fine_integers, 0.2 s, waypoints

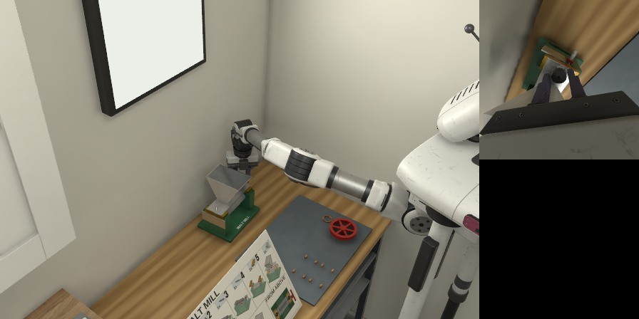R 897 117 142, -1 4 -100, -51 -86 -3, 33. Base. Camera -269 1091 1432, 61 -50 -62, -63 -78 1
89688,11727,14226,-29972,8223,323,3274,0,0,0

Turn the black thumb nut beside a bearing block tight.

89696,11724,14224,-29964,8245,321,0,-18,15,0
